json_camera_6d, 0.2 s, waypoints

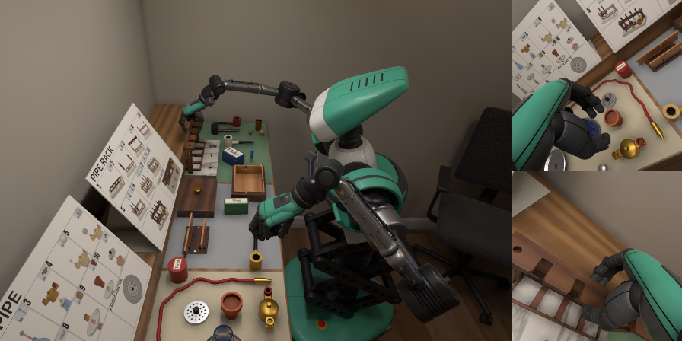R -264 -171 1420, -5 81 59, -100 -3 -4, 34, tips 15 22 124, 24 71 125, 6 72 125, -10 43 56, -22 42 50. L 38 153 818, -4 81 59, 100 2 5, 31, tips 15 -24 124, 23 -70 125, 6 -70 125, -10 -41 66, -21 -39 59. Base. Camera 867, 5 -81 -59
{"right": {"position": [-0.264, -0.171, 1.420], "rotation": [0.017, 0.588, -0.809, -0.999, -0.031, -0.044], "gripper": 0.034, "thumb": [0.015, 0.022, 0.124], "index": [0.024, 0.071, 0.125], "middle": [0.006, 0.072, 0.125], "ring": [-0.010, 0.043, 0.056], "little": [-0.022, 0.042, 0.050]}, "left": {"position": [0.038, 0.153, 0.818], "rotation": [-0.027, -0.592, 0.806, 0.999, 0.020, 0.048], "gripper": 0.031, "thumb": [0.015, -0.024, 0.124], "index": [0.023, -0.070, 0.125], "middle": [0.006, -0.070, 0.125], "ring": [-0.010, -0.041, 0.066], "little": [-0.021, -0.039, 0.059]}, "base": [0.000, 0.000, 0.000]}

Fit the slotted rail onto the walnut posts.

{"right": {"position": [-0.267, -0.167, 1.421], "rotation": [0.017, 0.588, -0.809, -0.999, -0.031, -0.044], "gripper": 0.020, "thumb": [0.018, 0.050, 0.116], "index": [0.023, 0.057, 0.122], "middle": [0.006, 0.058, 0.120], "ring": [-0.010, 0.043, 0.056], "little": [-0.021, 0.041, 0.051]}, "left": {"position": [0.038, 0.153, 0.818], "rotation": [-0.027, -0.592, 0.806, 0.999, 0.020, 0.048], "gripper": 0.031, "thumb": [0.015, -0.024, 0.124], "index": [0.023, -0.069, 0.125], "middle": [0.006, -0.070, 0.125], "ring": [-0.010, -0.041, 0.066], "little": [-0.021, -0.039, 0.060]}, "base": [0.000, 0.000, 0.000]}
